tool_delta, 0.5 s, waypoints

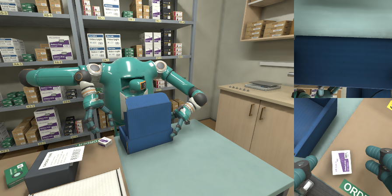R -199 295 542, 38 85 -35, -54 -10 -83, 68, tips 0 -45 146, 12 39 147, -12 40 147. L 78 354 624, -81 50 -31, 35 0 -94, 126, tips 0 75 145, 12 -75 146, -12 -77 145. Base. Camera 392, -1 30 95, 100 3 0

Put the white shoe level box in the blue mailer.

R493499514500500501492t500505499i500498500m500498499 L500500500500500500493t500486505i500513504m500512504 B500500500
